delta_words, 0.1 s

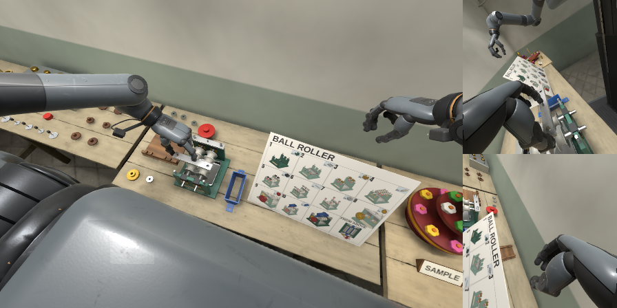R 373 398 292, 1 100 0, -29 0 96, 21, tips 17 28 123, 25 66 125, 6 65 125, -13 40 67. L -154 538 308, 11 98 -15, -96 15 23, 45, tips 17 -4 124, 27 -87 125, 6 -45 64, -14 -43 56. Base. Head 22 60. Camera 1546, 0 87 50, 100 0 0

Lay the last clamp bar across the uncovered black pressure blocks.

R right 1 near 1 tipaway 0 open 1t500500500i500500500m500500500r500500500 L right 1 up 1 near 1 tipaway 0 close 15t500491500i499508500m500500500r500500500 B500500540
